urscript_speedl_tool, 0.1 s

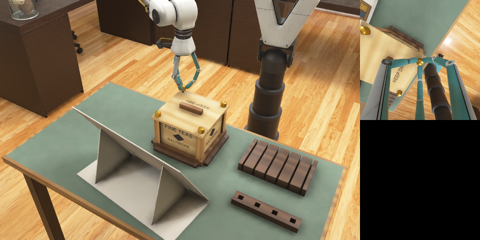R 13 721 1106, 0 100 0, 52 0 86, 16, tips 0 -14 198, 12 8 199, -13 7 198. Base. Camera 1691, 0 62 78, 100 0 0

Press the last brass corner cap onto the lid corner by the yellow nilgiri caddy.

speedl(in_tool([0.004, -0.003, 0.004, 0.00, 0.00, 0.00]), a=5)
rq_move(254)
set_thumb([0.000, 0.000, 0.000])
set_index([0.000, 0.000, 0.000])
set_middle([0.000, 0.000, 0.000])
set_base([0.000, 0.000, 0.00])
